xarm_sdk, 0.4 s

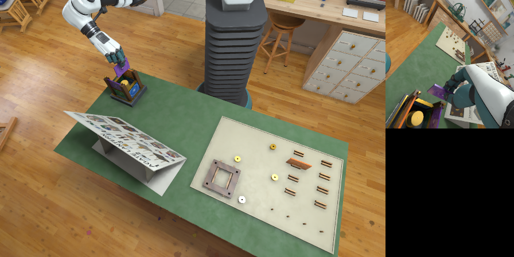R 424 -547 240, 9 6 -99, 52 85 9, 0, tips 14 38 124, 24 53 126, 6 54 124, -10 43 56, -22 42 50. Base. Camera 1063 -200 823, -47 -4 -88, -1 100 -4
arm.set_servo_cartesian([424.3, -546.9, 239.5, 174.5, 2.4, 148.4])
arm.set_gripper_position(3)
arm.move_thumb(14.2, 38.2, 123.9)
arm.move_index(23.7, 52.8, 125.8)
arm.move_middle(6.3, 54.2, 124.5)
arm.move_ring(-10.0, 43.1, 55.7)
arm.move_little(-21.9, 42.0, 50.4)
base.move(0.0, 0.0, 0.0)

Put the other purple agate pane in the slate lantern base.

arm.set_servo_cartesian([419.2, -546.2, 206.0, 174.9, 2.0, 149.6])
arm.set_gripper_position(0)
arm.move_thumb(15.4, 50.5, 119.8)
arm.move_index(22.4, 46.4, 123.0)
arm.move_middle(5.7, 47.6, 121.0)
arm.move_ring(-10.1, 43.3, 55.6)
arm.move_little(-21.2, 41.2, 50.8)
